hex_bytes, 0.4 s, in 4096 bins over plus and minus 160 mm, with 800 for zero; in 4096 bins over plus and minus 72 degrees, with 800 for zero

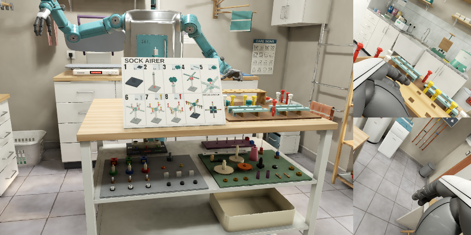R -728 -33 1549, 0 100 0, -7 0 -100, 96, tips 15 -12 123, 21 106 124, 4 106 125. L 324 196 1546, -44 27 -86, -89 0 46, 69, tips 15 10 123, 15 -104 124, 6 -44 75. Base. Camera 1208, 1 27 96, 100 -2 0

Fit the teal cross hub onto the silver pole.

80080080080080080000080080080080080080080080080057780B89E8008008006608057F480180783180280080C7F5800800800
